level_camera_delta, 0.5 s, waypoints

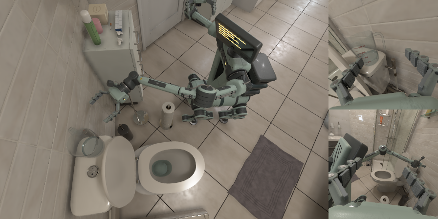R 206 478 759, -2 7 -100, -100 4 2, 116. L -298 659 277, -72 24 -65, -67 0 74, 116. Camera 1518, 3 91 41, 100 -3 0

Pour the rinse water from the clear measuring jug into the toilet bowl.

R500500500 L482519482500504500451
